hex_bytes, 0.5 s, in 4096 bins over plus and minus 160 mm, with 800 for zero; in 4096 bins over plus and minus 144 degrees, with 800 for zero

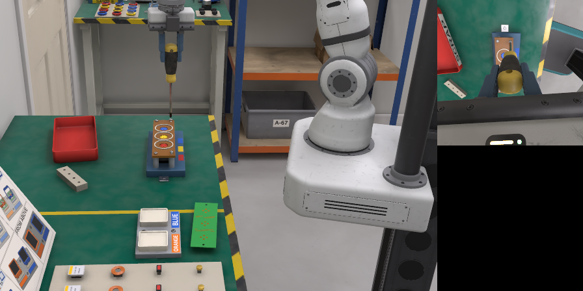R -105 453 1392, -1 100 1, 98 0 19, 31. Base. Camera 691, 2 45 89, 100 -4 0

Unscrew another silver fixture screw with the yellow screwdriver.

81079A7827FF801AA5FFF800800800
